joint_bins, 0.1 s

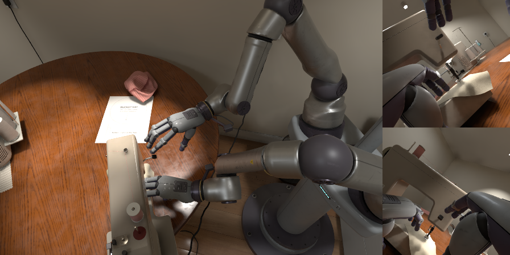R joints -11 34 123 3 -48 -22, 623 -144 175, 60 16 -78, 76 20 62, 106, tips 16 -12 136, 28 115 137, 5 116 138, -18 116 134. L joints -24 65 91 15 -48 -27, 699 -52 69, 60 -19 -78, -74 25 -63, 78, tips 17 -4 137, 27 -98 138, 5 -99 138, -16 -99 134. Camera 648 291 811, -14 -61 -78, -97 26 -2

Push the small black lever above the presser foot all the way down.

128 129 128 128 127 128 255 128 128 128 128 128 128 128 128 128 128 128 128 129 130 128 127 126 129 189 128 128 128 128 128 128 128 128 128 128 128 128
